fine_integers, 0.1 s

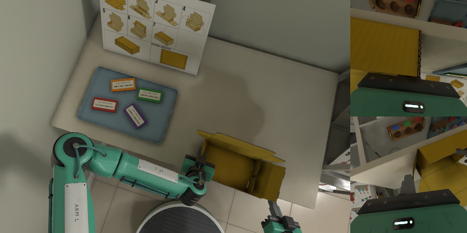R 444 -178 912, 72 21 -67, -5 97 26, 0. L 546 97 848, 69 -5 -72, 5 100 -2, 9. Base. Camera 443 180 1798, 21 6 -98, 30 -95 1
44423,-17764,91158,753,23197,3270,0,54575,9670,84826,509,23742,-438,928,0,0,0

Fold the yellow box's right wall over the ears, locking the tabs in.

46232,-15745,93940,733,23076,3957,0,54458,9641,84357,698,23478,-384,683,-5,-11,0
